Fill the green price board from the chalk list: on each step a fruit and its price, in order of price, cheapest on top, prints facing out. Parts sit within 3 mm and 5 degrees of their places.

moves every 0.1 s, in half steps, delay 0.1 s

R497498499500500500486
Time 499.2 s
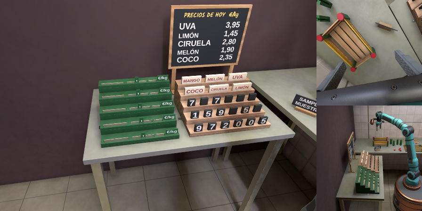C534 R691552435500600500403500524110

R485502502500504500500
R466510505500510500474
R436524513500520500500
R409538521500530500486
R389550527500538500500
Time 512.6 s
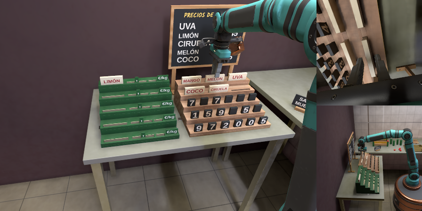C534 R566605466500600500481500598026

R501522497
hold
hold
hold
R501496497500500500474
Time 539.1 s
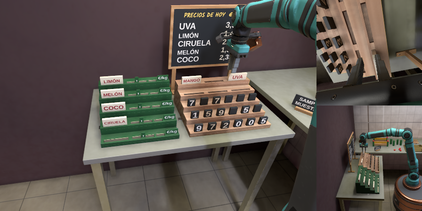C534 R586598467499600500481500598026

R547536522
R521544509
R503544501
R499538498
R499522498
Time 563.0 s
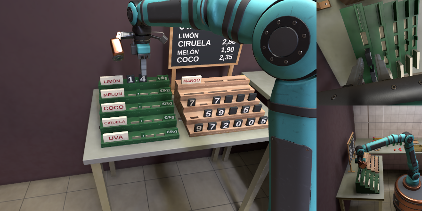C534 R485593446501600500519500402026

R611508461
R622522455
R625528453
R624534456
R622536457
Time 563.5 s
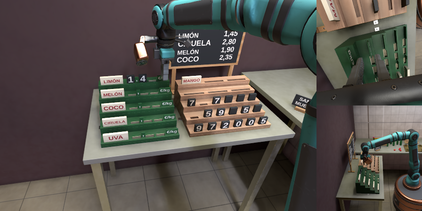C534 R509595437500600500519500402026

R622540455
R622542455
R620546456
R615550459
R600562462
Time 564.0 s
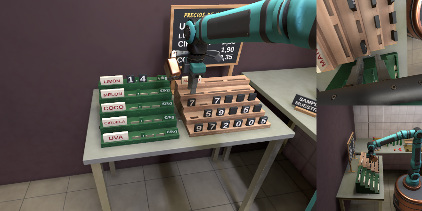C534 R536605428500600500519500402026

R582574470
R551582481
R525580491
R507566496498498501500
R501548497
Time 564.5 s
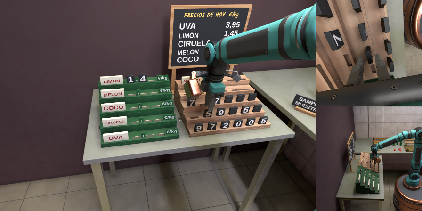C534 R552620422500600500519500402026

R501526497500500500500
R501508497
hold
hold
hold
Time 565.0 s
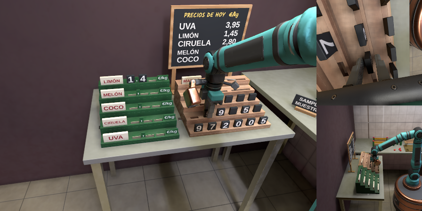C534 R553629422500600500519500402026

R502498499500500500474
hold
hold
hold
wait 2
R499480498
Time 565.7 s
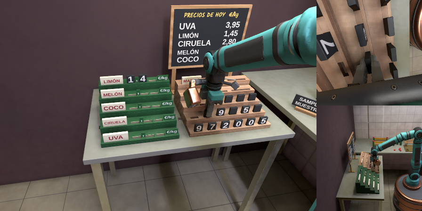C534 R553629422500600499519499402010

R497462499
R481440506
R459428516
R433418528
R417414535
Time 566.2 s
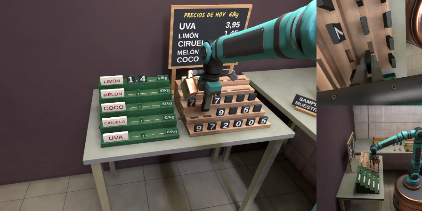C534 R549620423500600500519500402010

R406414541
R402420541
R396426544
R393432546
R391438547
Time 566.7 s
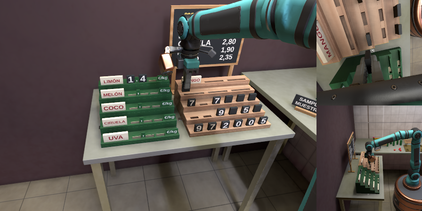C534 R526600434501600499519499402010

R389444548
R391452547
R396462544
R412480535
R431496529
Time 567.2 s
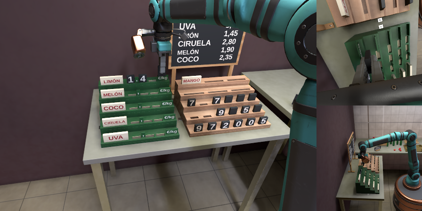C534 R503590444501600499519499402010

R459518516
R480532509
R496538500
R499532498
R501518497
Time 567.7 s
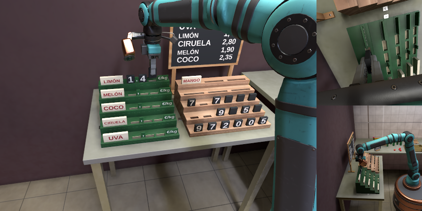C534 R493595448500600499519499402010

hold
hold
hold
R502500499
R502504499
R502506499
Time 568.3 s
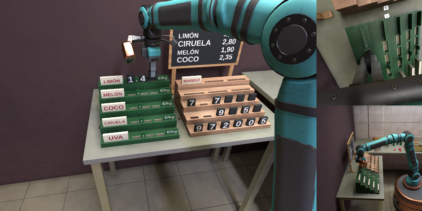C534 R493597448500600499519499402010

R501508497
R501508497
R501508497
R501508497
R503508496
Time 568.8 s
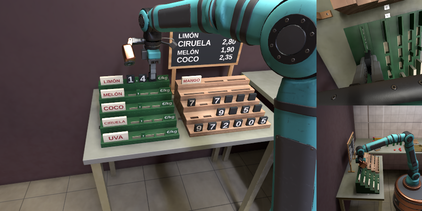C534 R493600448500600500519499402010

R503506496
R502502499
hold
hold
hold
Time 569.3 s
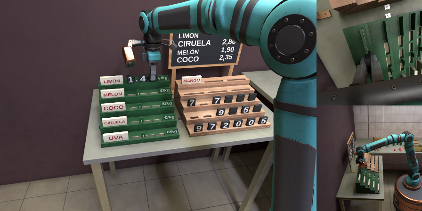C534 R493601448500600499519499402010

R501498497500500500516
hold
hold
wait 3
R503474496
R503454498
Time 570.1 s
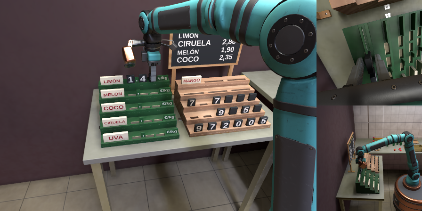C534 R493601448500600499519499402026

R510436497
R520434498
R544440496
R571450497
R603474495
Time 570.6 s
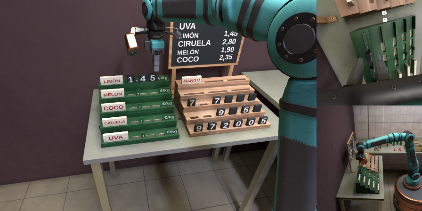C534 R497590448500600499519499402026

R622496496
R632514495
R635520496
R634522494
R633522497
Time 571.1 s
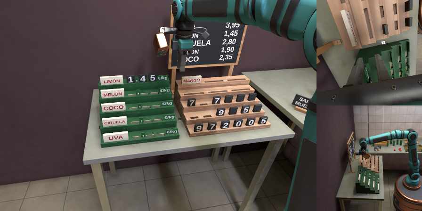C534 R523589448500600499519499402026

R632524495
R634526494
R632528495
R633528497
R633528497
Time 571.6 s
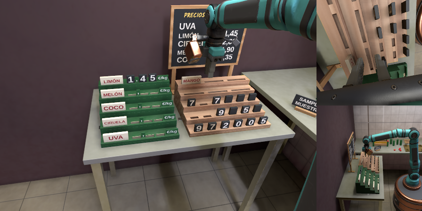C534 R556596447500600499519499402026

R632530495
R632532495
R631534496
R632534498
R629536497
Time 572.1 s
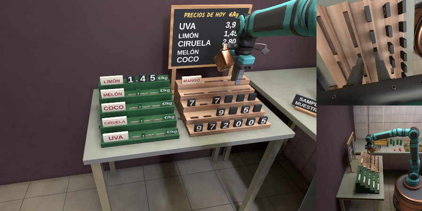C534 R586603447500600499519499402026

R612544495
R588554497
R552558499
R522558499
R503552498
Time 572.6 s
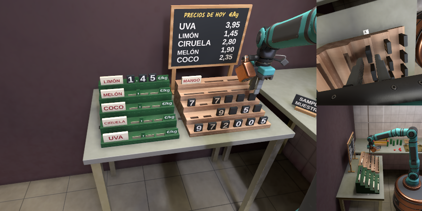C534 R606615446500600499519499402026

R499540498
R499524498
hold
hold
hold
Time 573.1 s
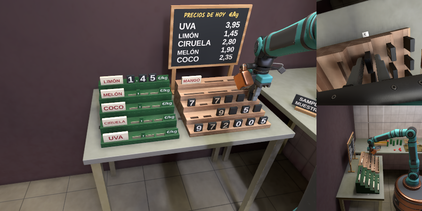C534 R606622446500600499519499402026

R500498500500500500474
hold
hold
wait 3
R501482497
R499462498
